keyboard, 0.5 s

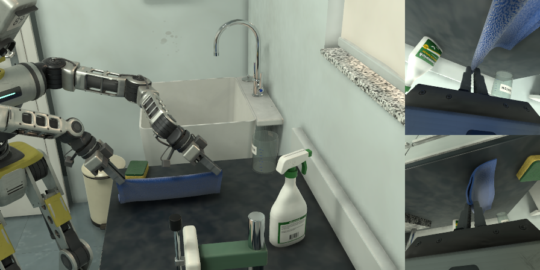R -275 712 1159, 57 82 6, -10 1 99, 9. L 14 712 1192, 71 71 -5, -10 18 98, 7. Camera 829, -2 45 90, 100 4 0

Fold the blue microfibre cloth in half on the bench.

R> d7 f66 s73 x2 L> d7 f63 s72 k7 x1
